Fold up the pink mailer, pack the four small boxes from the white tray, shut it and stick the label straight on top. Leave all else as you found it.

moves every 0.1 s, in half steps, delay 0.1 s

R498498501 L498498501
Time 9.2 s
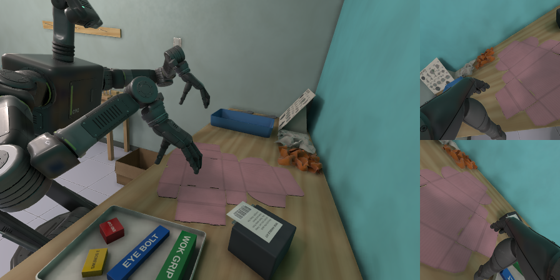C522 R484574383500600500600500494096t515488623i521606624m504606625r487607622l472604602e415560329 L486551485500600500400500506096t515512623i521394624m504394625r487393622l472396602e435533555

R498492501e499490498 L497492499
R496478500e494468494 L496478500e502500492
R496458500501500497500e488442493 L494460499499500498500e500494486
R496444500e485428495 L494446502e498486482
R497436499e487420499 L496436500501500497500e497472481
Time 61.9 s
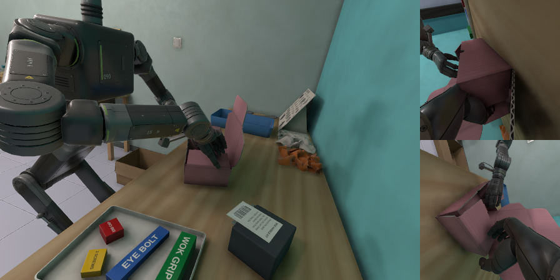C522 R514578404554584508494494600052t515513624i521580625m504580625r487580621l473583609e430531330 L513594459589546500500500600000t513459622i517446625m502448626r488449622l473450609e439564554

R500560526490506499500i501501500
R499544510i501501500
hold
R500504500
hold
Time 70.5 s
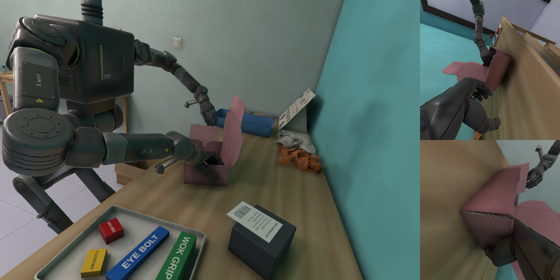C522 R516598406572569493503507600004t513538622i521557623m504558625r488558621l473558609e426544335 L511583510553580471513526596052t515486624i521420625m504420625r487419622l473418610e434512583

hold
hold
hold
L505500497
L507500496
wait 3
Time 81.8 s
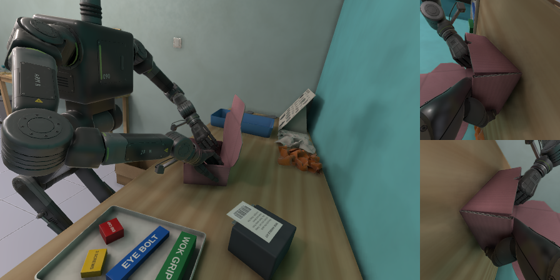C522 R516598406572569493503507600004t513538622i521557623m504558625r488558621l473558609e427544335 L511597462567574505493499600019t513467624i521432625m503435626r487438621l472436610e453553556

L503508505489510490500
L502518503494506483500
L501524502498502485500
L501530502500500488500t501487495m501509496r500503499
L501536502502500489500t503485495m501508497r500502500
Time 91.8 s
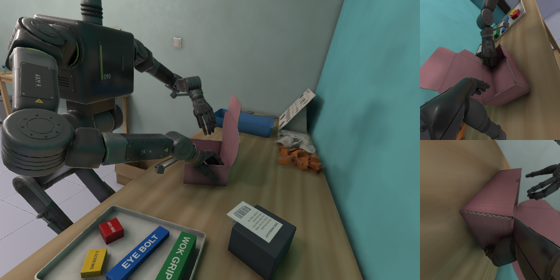C522 R516598406572569493503507600004t513538622i521557623m504558625r488558621l473558609e426544335 L500576474529596499470510595096t515512623i521394624m504394626r487396622l472397603e450540568

L500490538489472528500
L499490536489472528500
L502490537488472526500
L502488537488472526500
L502488537487470527500
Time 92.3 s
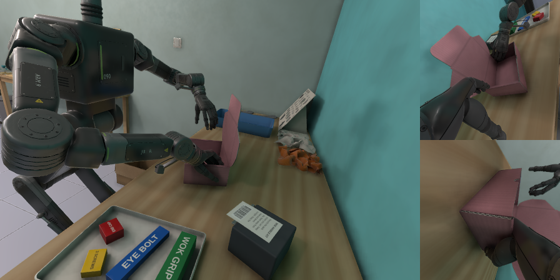C522 R516598406572569493503507600004t513538622i521557623m504558625r488558621l473558609e426544335 L499573483507600493447509584096t516512623i521395624m504394625r487393621l472396602e445533574

L502488537488472529500
L501488535489472528500
L502486537489472528500
L503486534488472526500
L506484532488472526500
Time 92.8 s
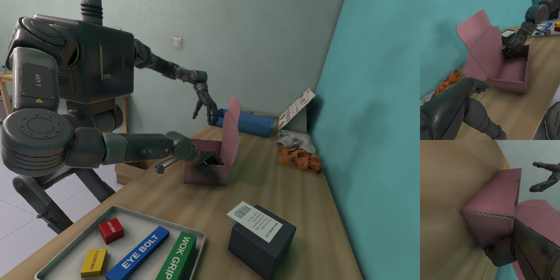C522 R516598406572569493503507600004t513538622i521557623m504558625r488558621l473558609e426544335 L498570491487598483427502568096t516512623i521395624m504394625r487393621l472396602e440524579

L507486529488470526500
L512486526488470526500
L517488520488468526500
L525490510489468524500
L533492500491466523500
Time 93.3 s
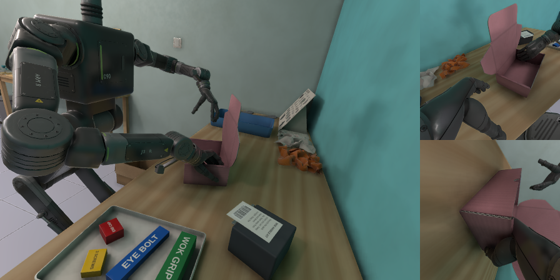C522 R516598406572569493503507600004t513538622i521557623m504558625r488558621l473558609e426544335 L499566498473591468413491549096t516512623i521395624m504394625r487393621l472396602e437516582

L545494485494464520500
L554498473495464518500
L560500460496464517500
L559502448497464514500
L539502423499474510500
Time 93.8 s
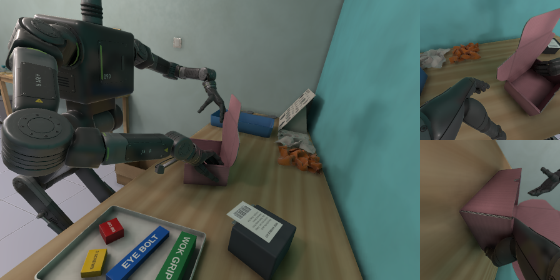C522 R516598406572569493503507600004t513538622i521557623m504558625r488558621l473558609e426544335 L509565494470584454405478523096t516512623i521395624m504394625r487393621l472396602e444527577

L514502406500486504500
L499500425
hold
hold
hold
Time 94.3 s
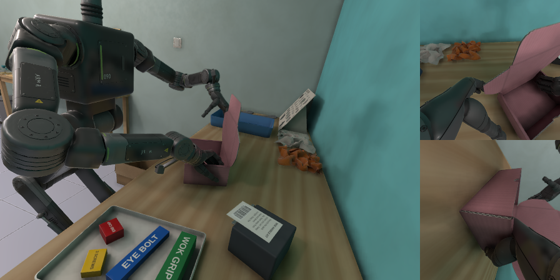C522 R516598406572569493503507600004t513538622i521557623m504558625r488558621l473558609e426544335 L513565478472582450404474511096t516512623i521395624m504394625r487393621l472396602e455538566

hold
hold
L478500500
L455502500
L437504495
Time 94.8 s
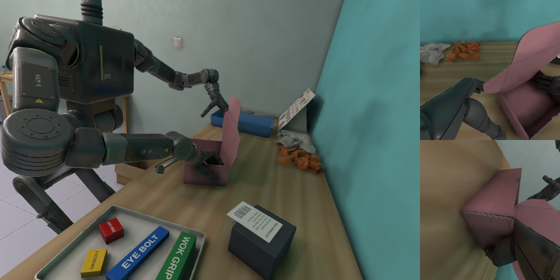C522 R516598406572569493503507600004t513538622i521557623m504558625r488558621l473558609e426544335 L511565478472582450404474511096t516512623i521394624m504394625r487393621l472396602e455537566

L439506487
L446506471
L453504456
L466502443
L480500435
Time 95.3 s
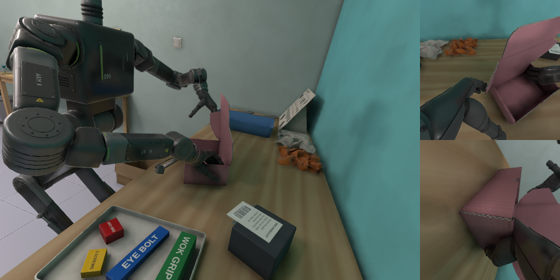C522 R516598406572569494502507600004t513538622i521557623m504558625r488558621l473558609e426544335 L498566474473582450404475510096t516512623i519393624m504394625r487393621l472396602e451537569

L496498431i503502501
L511496431e548530441
L522494441
L524496452502502499500i503501501
L508504476510504494500
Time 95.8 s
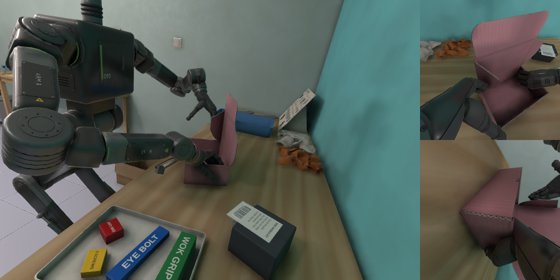C522 R516598406572569494502507600004t513538622i521557623m504558625r488558621l473558609e426544335 L498566460472582450404474511096t515512623i520396625m504394625r487393621l472396602e459544558

L489510498522506486500
L473516506530508483500i502498499
L467520504531506482500i501497499
L462528493531506482500
L459534484533506481500
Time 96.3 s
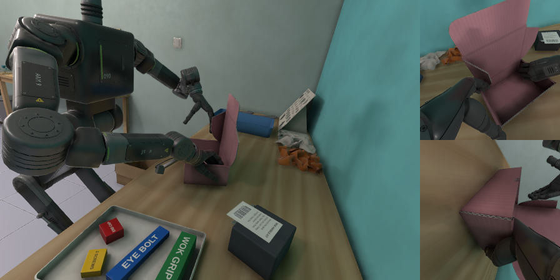C522 R516598406572569494502507600004t513538622i521557623m504558625r488558621l473558609e426544335 L494569460481593468402483511096t516512623i522395624m504394625r487393621l472396602e464546552

L455538474534506483500i500499500
L457536473530504483500
L471524481520502490500i499500500
L487510491
Li499501500
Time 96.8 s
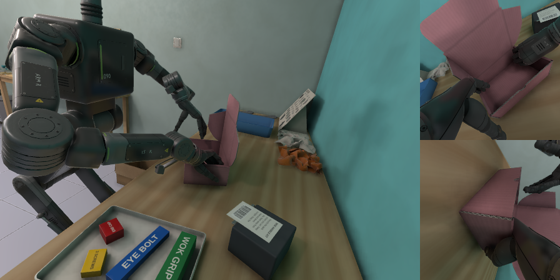C522 R516598406572569494502507600004t513538622i521557623m504558625r488558621l473558609e426544335 L485577456492599490401493511096t516512623i522394624m504394625r487393621l472396602e469552539

hold
hold
hold
hold
L501500502
hold
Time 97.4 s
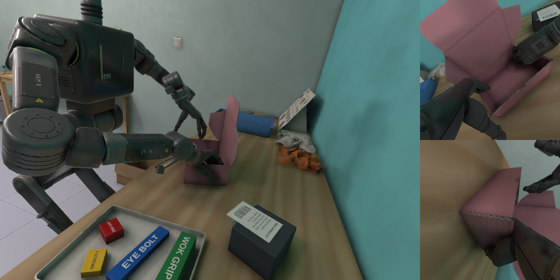C522 R516598406572569494502507600004t513538622i521557623m504558625r488558621l473558609e426544335 L485577456492599490401493511096t516512623i521399626m504394625r487393621l472396602e469552539

hold
L503500501
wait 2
R497512499504494507500t503513495i500496498m500496498r500498500 L503502467507514493500
R496502498510486515500t500501500i500499500m500499500r500499500 L506504439513526487500
R496494498513482520500t500499500i500501500m500501500r500501500l500501500 L514506432513536487500e534492445
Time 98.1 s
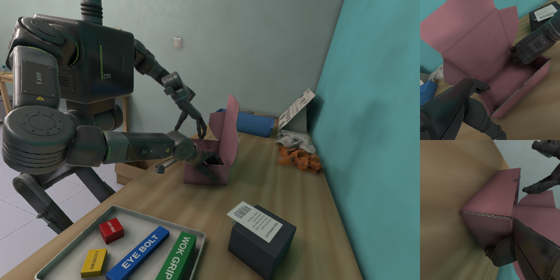C522 R516598406570571496500506600005t513538622i521557623m504558625r488558621l473558609e427543335 L485577453494600493401495516096t516512623i521399626m504394625r487393621l472396602e469552538

R494488499513484520500t501499500i500502500m500502500r500502500l500502500 L519506452510540489500e525482479
R495486503510488512500t501499500i500502500m500503500r500503500l500503500e510488501 L522504472505542492500e515476509
R494482506506494506500t501498500i500503500m500503500r500503500l500504500 L524504482502542496500
R481452503501498509500t501489500i500510501m500510500r500509500l499511500 L527504490501542497500
R465420497499502517500t501483501i500517502m500513500r500515500l500513501 L531504492499542498500
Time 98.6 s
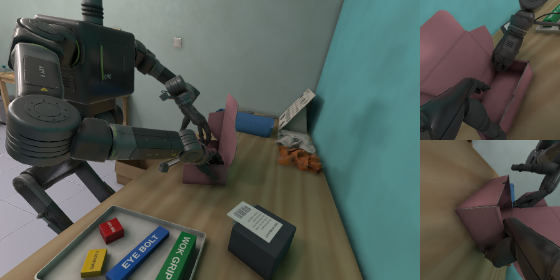C522 R514596407561579509489497599012t513534623i521561623m504562625r488562621l473562609e431537334 L491579444499600501412499547096t516512623i521399626m504394625r487393621l472396602e475548532

R460402485499506524500t501480502i500521502m500517500r500519500l500516501 L532504494499542498500
R463414479502512529500t501480501i500521501m500518500r500514501l499520500 L530506495498542501500
R476438470506518532500t501481500i500519500m500517500r500518500l500520497 L530514495498542501500
R489462464508524531500t500481500i500519500m500519500r500517500l500517495 L530524495498542501500
R496480460508526531500t500484500m500518500r500519499l500514494e494476490 L521558496500532500500
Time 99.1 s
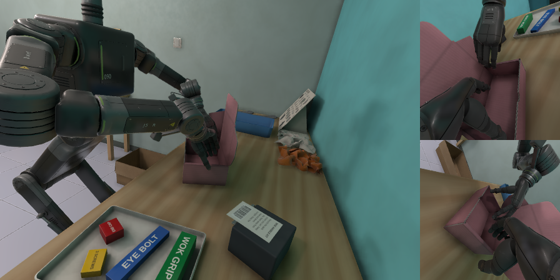C522 R506578402543590506499494600070t515505624i521593626m504588625r488588622l472592608e429526328 L499581442500600500434500575096t516512623i521399626m504394625r487393621l472396602e476543538

R500486460509528530500t500486499i500507499m500515500r500515499l500510495 L512588500499518498500
R500488460509528530500i500504499 L503596501500508500500
R500490460508528528500r500504500l500503498 L498578501
R501488461507528529500 L497552499
R501488461507528529500 L497540502
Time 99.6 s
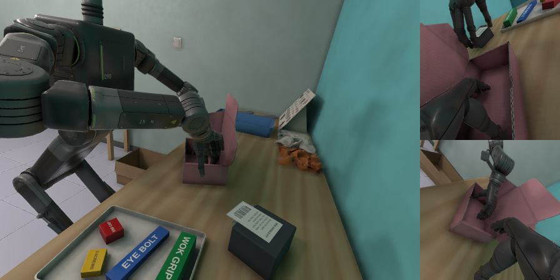C522 R505575392522598505524490597096t515488623i521605624m504606625r488607621l472603603e427522326 L501600442499600500444499583096t516512623i521399626m504394625r487393621l472396602e472548539

R502486463508528528500 L498520501
R504486462508528528500
R505486463508530528500
R507488462508528531500 Li500494498
R505486463508528531500 Li500493498
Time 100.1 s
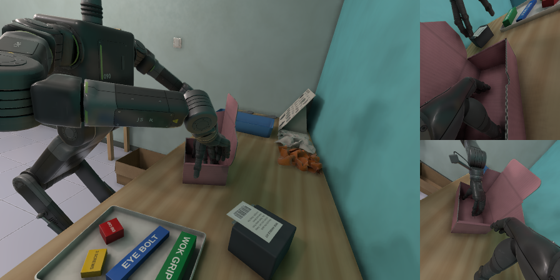C522 R505572383500600509548492587096t515488623i521606624m504606625r488607622l473601604e427519325 L501601441502600498444502583096t515512623i521399626m504395625r487393621l472396602e471550539

R505486463508528528500 Li500495498m501498501
R505484463508528528500e503480498 Lt499500500i500499500
R505486463508528528500e504482500 Lm501497501e505496497
R507484467507528529500
R511484472507530529500 L498514504505500504500
